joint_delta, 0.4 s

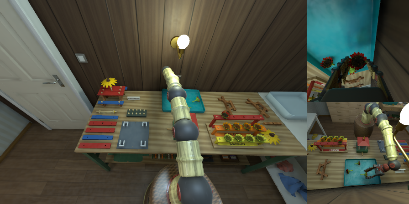R joints 18 70 7 32 -36 72 -65, 802 -407 122, -14 -54 -83, 86 -48 16, 57. Torso joints 236. Base. Camera 57 163 926, 62 -24 -75, -35 -94 0

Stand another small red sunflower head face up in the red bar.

R500501499499501501499495 B468418502
